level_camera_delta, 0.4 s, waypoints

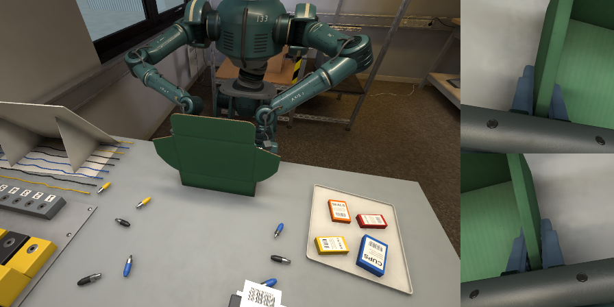R -145 550 539, -9 90 -44, -98 0 20, 10. L 91 561 498, -9 91 -41, -98 -1 20, 9. Base. Camera 581, 0 68 74, 100 0 0

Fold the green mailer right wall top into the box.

R501525499502500500497 L500511498500500501498 B500500500
